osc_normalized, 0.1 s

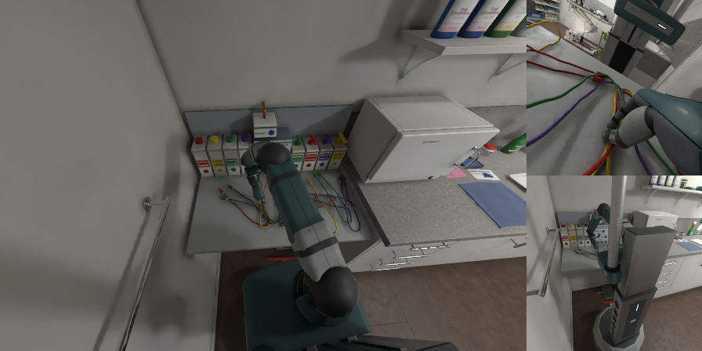R 518 72 864, 0 -25 -97, -99 11 -3, 0, tips 17 37 124, 16 54 125, 6 44 74. Base. Head -10 49. Camera 16 159 1661, 64 -11 -76, -17 -99 0

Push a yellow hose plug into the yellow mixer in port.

[0.007, 0.077, 0.001, 0.000, 0.000, 0.044, 0.98, 0.000, 0.000, 0.000, 0.000, 0.007, 0.002, 0.000, 0.000, 0.000, 0.000, 0.000, 0.000, 0.000, 0.000]
